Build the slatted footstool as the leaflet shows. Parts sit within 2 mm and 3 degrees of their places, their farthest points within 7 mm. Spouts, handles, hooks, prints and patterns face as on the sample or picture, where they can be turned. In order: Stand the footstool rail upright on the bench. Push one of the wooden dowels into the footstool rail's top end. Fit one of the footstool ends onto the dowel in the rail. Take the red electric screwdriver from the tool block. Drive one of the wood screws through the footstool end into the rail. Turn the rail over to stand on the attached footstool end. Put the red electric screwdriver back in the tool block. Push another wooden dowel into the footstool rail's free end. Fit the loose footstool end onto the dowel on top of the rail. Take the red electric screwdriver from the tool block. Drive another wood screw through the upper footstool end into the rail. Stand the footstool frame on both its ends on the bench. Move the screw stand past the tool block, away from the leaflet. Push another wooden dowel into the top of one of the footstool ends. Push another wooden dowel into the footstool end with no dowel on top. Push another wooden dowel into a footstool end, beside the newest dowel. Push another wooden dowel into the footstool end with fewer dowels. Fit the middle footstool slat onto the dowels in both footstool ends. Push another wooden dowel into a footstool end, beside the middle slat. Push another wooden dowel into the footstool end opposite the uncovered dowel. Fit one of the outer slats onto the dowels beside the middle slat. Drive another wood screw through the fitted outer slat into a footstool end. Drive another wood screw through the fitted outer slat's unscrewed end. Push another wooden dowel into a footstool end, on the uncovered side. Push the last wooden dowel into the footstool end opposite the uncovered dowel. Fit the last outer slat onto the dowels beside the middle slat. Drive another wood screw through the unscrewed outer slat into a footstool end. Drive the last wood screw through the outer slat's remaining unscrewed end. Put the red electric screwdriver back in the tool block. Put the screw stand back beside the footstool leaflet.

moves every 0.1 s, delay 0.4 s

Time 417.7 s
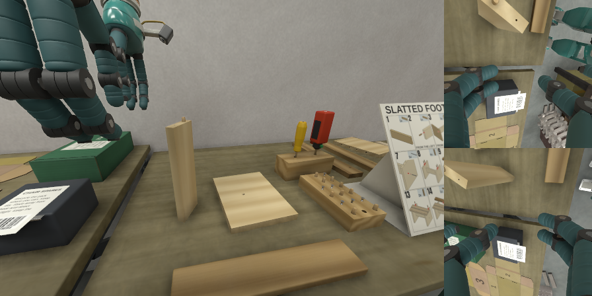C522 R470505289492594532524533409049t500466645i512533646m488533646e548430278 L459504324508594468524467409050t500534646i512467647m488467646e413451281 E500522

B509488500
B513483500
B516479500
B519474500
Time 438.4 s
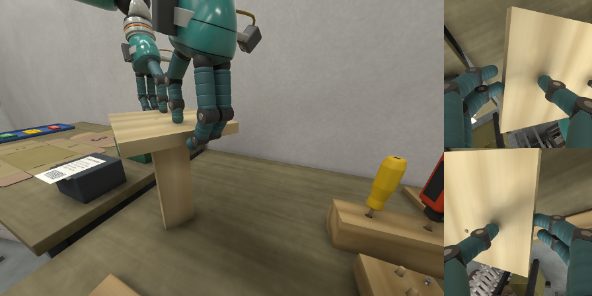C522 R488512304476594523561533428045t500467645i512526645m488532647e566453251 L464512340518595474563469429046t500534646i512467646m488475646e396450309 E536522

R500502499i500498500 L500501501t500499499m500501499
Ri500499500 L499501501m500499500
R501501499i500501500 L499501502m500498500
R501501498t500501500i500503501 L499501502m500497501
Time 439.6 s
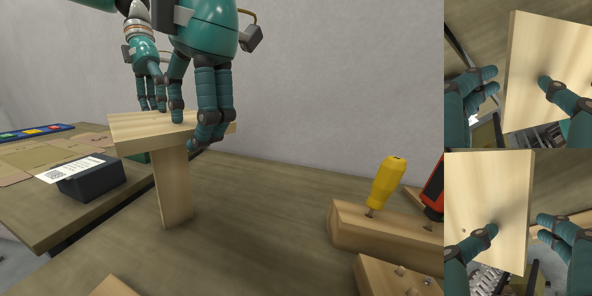C522 R488512303476594523561533428048t500466646i512531646m488533647e567453251 L463512342518595474563468429049t500534645i512467646m488468647e396450309 E536522

R501499500 L500500501t500506500i500494500m500494500
R502497498 L499497503t500508500
R503492496 L497492505t500508500
R504485494 L496485505t500503500i500497500
R507479492 L500479504501501500500
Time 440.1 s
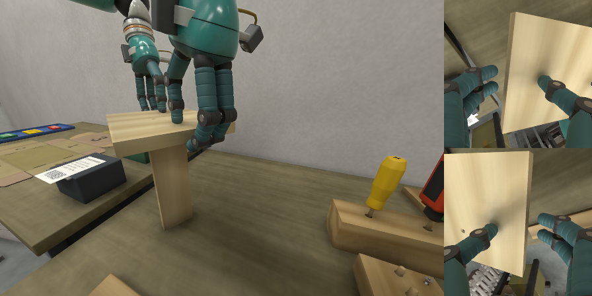C522 R488512303476594523561533428049t500466645i512532646m488533647e567453251 L463512342518595474563468429049t500534646i512467646m488467647e396450309 E536522

R514476486 L511475501502503500500t500499500
R522477479e524484484 L525476496503506500500
R530482472e532486478 L538482490504509501500
R536488468e537492474 L546487485505511501500
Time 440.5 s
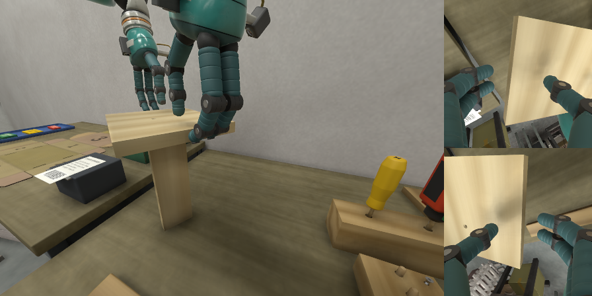C522 R490508301476594523561533428049t500466646i512532646m488533647e568451249 L462507344518595474563468429063t500541646i512462646m488461647e396450309 E536522

R538491467e538496471 L549490484505511500500
R537491467e537497468 L549491484505511500500
R536491467e534497465 L548492485505511500500
R537491467e533498462 L548494485505510500500
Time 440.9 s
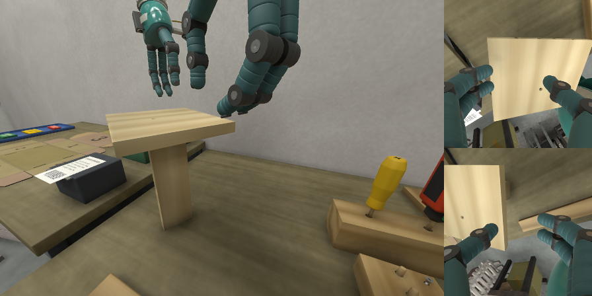C522 R500499291476594524561533428049t500466646i512532646m488533647e579445243 L474498341515596477555473421062t500541646i512461646m488461647e402449313 E536522

R537491466e531499459 L549496484504511500500
R534493469e527500460 L549498484504511501500
R527493476 L549498484505511501500
R519496483 L549501485505511501500e548496502
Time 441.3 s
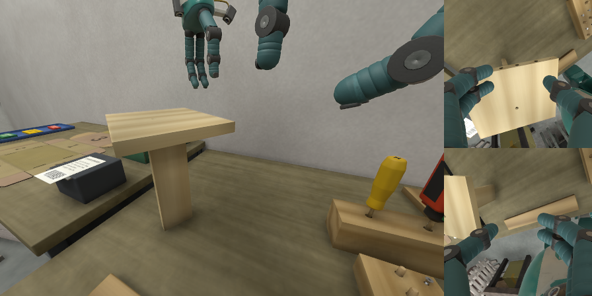C522 R515495278476594524561534428049t500466646i512532646m488533647e595444228 L492495336512598482543478412062t500541646i512461646m488461647e417448320 E536522

R509498492 L548501485504511500500
L549501484504511500500
L548502485504511501500
L548505485504511501500
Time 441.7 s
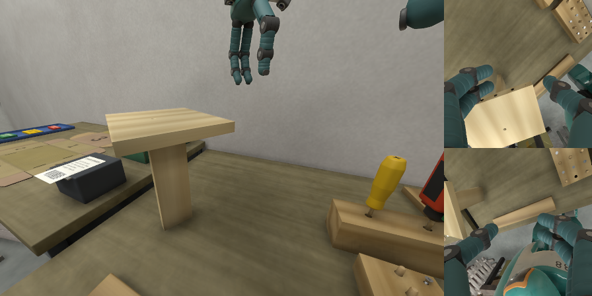C522 R530491264476594524561534428049t500466646i512532646m488533647e606443211 L516493328508599487526486404062t500541646i512461646m488461647e437448324 E536522

L548509484505511501500
L548513484505511501500
L548515485504511501500
R500500500 L544515487504510501500
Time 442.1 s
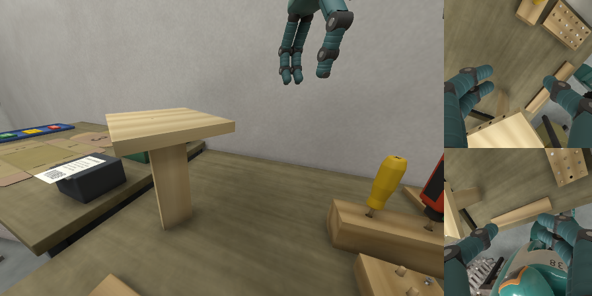C522 R532491263476594523561533428049t500466646i512532646m488533647e608443208 L538494321504600492509492401062t500541646i512461646m488461647e459447322 E536522

L535512489503508501500
L523508492502506501500
L511504496
hold
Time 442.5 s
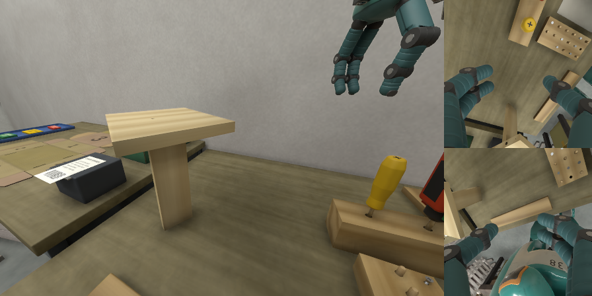C522 R532491263476594523561533428049t500466646i512532646m488533647e608443208 L558500315501600497493498400062t500541646i512461646m488461647e482449314 E536522

hold
hold
hold
hold
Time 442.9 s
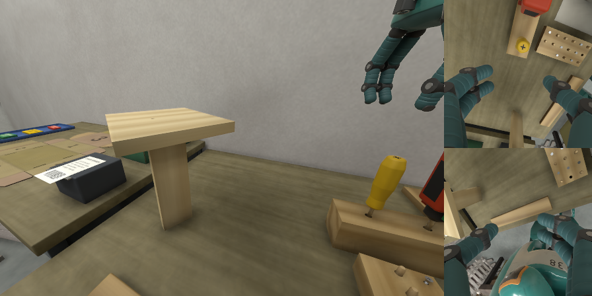C522 R532491263476594523561533428049t500466646i512532646m488533647e608443208 L567503312499600500486500401062t500541646i512461646m488461647e494451306 E536522

B502501492
B508502475
B513504458
L502501502500500500500 B517505446
B518505444
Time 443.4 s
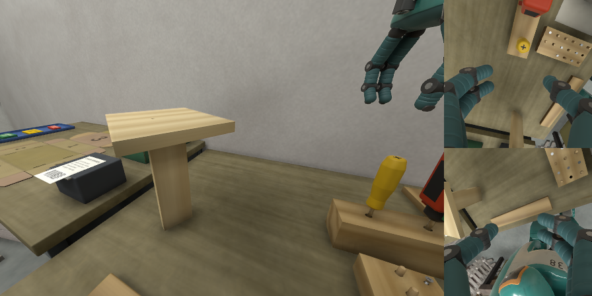C522 R532491263476594523561533428049t500466646i512532646m488533647e608443208 L567503312500600500486500401062t500541646i512461646m488461647e493451306 E536522

B516504451
B511503466
B504501485
hold
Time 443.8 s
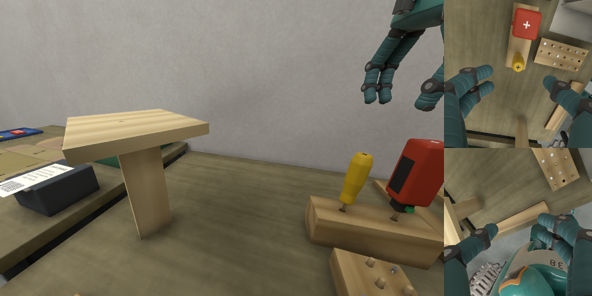C522 R532491263476594523561533428049t500466646i512532646m488533647e608443208 L567503312500600500486500401062t500541646i512461646m488461647e493451306 E536522

hold
hold
hold
hold
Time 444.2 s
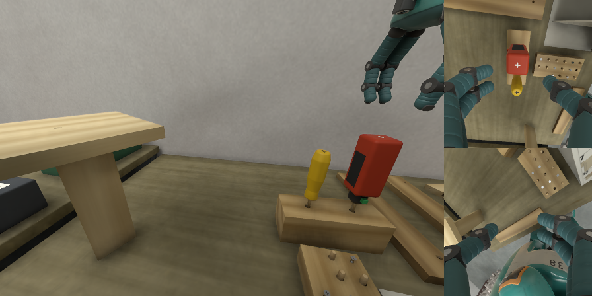C522 R532491263476594523561533428049t500466646i512532646m488533647e608443208 L567503312499600500486500401062t500541646i512461646m488461647e493451306 E536522

hold
hold
L499507500
L499514500
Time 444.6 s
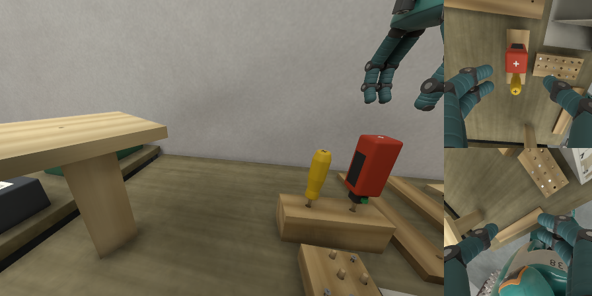C522 R532491263476594523561533428049t500466646i512532646m488533647e608443208 L567503312500600500486500401062t500541646i512461646m488461647e493451306 E536522

L499517499
L499515499
L499510500
L499503500
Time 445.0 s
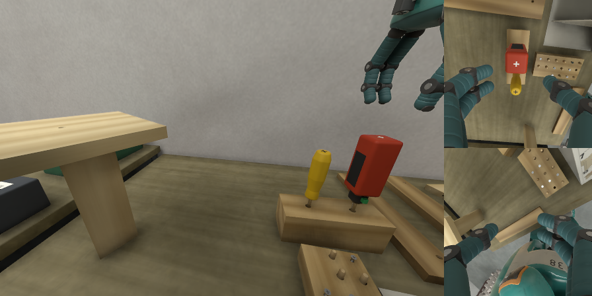C522 R532491263476594523561533428049t500466646i512532646m488533647e608443208 L567504312500600500486500401062t500541646i512461646m488461647e493452307 E536522

hold
hold
L501506501
L501514503
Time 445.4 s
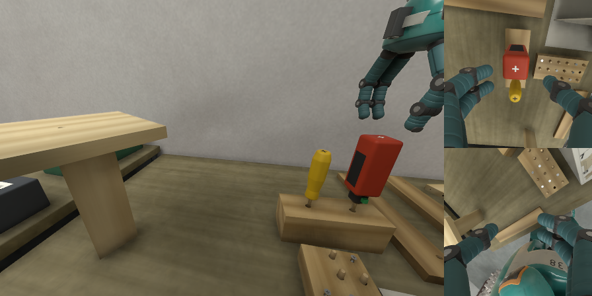C522 R532491263476594523561533428049t500466646i512532646m488533647e608443208 L566510312500600500486500401062t500541646i512461646m488461647e493455308 E536522

L501522503
L501526502
L501528501
L500527500
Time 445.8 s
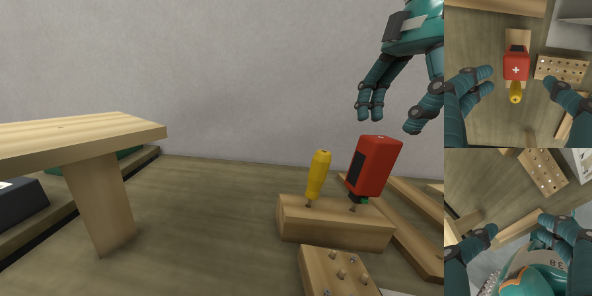C522 R532491263476594523561533428049t500466646i512532646m488533647e608443208 L567511313500600500486500401062t500541646i512461646m488461647e493455308 E536522

L500527499
L500527499499500499500
L500522500
L500516501
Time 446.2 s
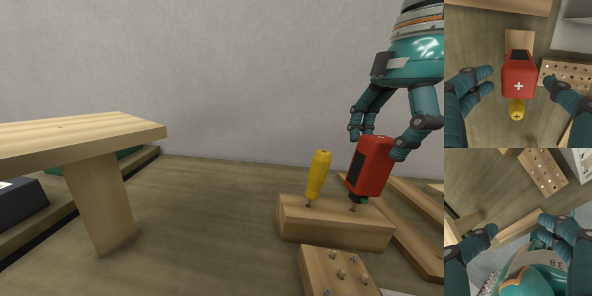C522 R532491263476594523561533428049t500466646i512532646m488533647e608443208 L567523313500600500486500401062t500541646i512461646m488461647e493461308 E536522

L500511500
L500508500
L500504500
hold
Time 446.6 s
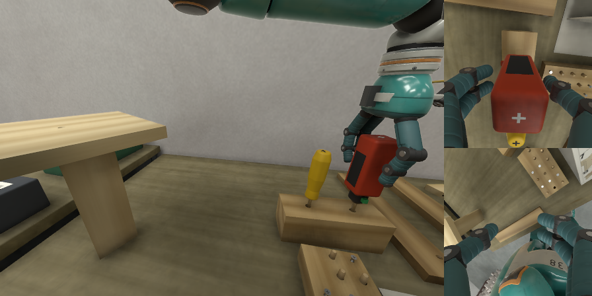C522 R532491263476594523561533428049t500466646i512532646m488533647e608443208 L567533313500600499486499401062t500541646i512461646m488461647e493467309 E536522

hold
Lt500496500i500504500m500504500
Lt500495500i500505500m500505500
Lt500495500m500505500
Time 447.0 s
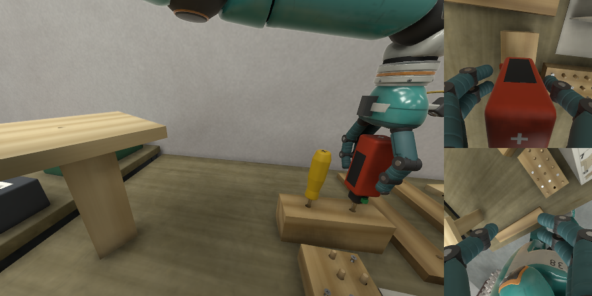C522 R532491263476594523561533428049t500466646i512532646m488533647e608443208 L567536313500600499486499401062t500541646i512461646m488461647e493469309 E536522

Lt500495500i500505500m500505500
Lt500495500i500505500m500505500
Lt500494500i500505500m500505500
Lt500494500i500505500m500505500
Lt500494500i500505500m500505500
Lt500494499i500505500m500505500
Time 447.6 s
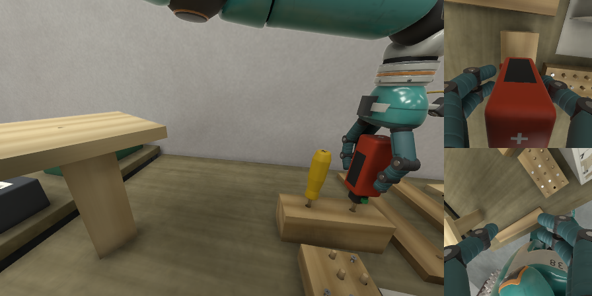C522 R532491263476594523561533428049t500466646i512532646m488533647e608443208 L567536313500600499486499401052t500536646i512466646m488466647e493469309 E536522

Lt500499499i500505500m500505500
Lt500490497i500506498m500507498
Lt500471488i500521493m500521493
Lt500455475i500533486m500533485
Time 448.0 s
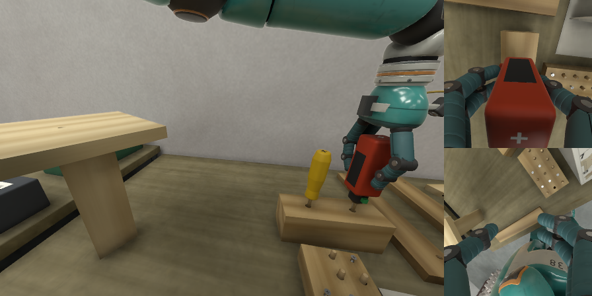C522 R532491263476594523561533428049t500466646i512532646m488533647e608443208 L567536313500600499486499401042t500530646i512471646m488471647e493469309 E536522

Lt500452470i500537483m500537482
Lm500538482
Lt500454472i500538483
hold
Lt500455472
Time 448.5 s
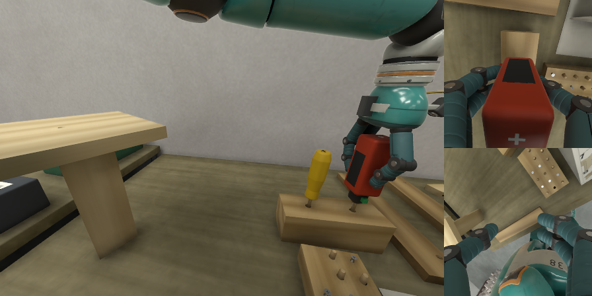C522 R532491263476594523561533428049t500466646i512532646m488533647e608443208 L567536313500600499486500401035t500526645i512474646m488474646e493469309 E536522

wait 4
L500498500
hold
hold
R507493492 L500494500
R515485484 L500490500
R523476475 L500483500
R528472469 L499477499
R531469467e508491447 L499469499
R531469467 L499463498
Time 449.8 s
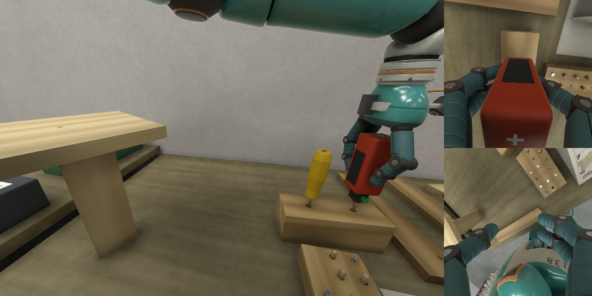C522 R534489261476594523561533428049t500466646i512532646m488533647e609443206 L567535313500600500486500401035t500526644i512474646m488474646e493469309 E536522

R528470470e504503461 L496463491
R527472471e507520479 L491466484
R528472471e509529490 L485477474500501501500
R530471470e507527494 L480490465
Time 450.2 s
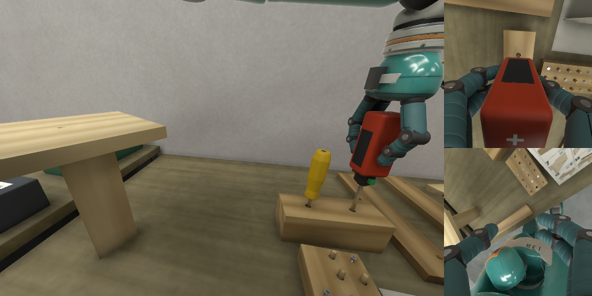C522 R546477248476594524561534428049t500466646i512532646m488533647e613440187 L567524313501600500486500401035t500526644i512474646m488474646e492464309 E536522

R527474473e505520497 L476502458500502500500
R521478478e503513500 L475503456500502500500
R512488487e501506502 L476505456499502500500
R505495496 L476504456
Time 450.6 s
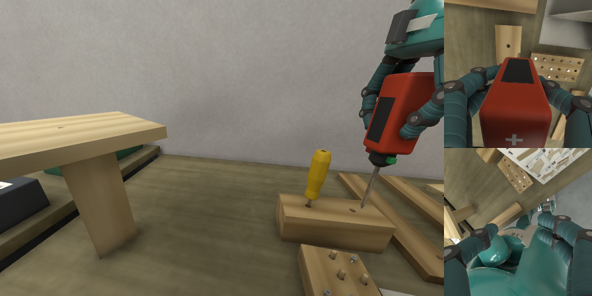C522 R558464235476594524561534428049t500466646i512532646m488533647e616446174 L562512304500600500485500401035t500526644i512474646m488474646e489455311 E536522

L476505457499502501500
L476505458
R500500500 L479503463
L483502470500501500500
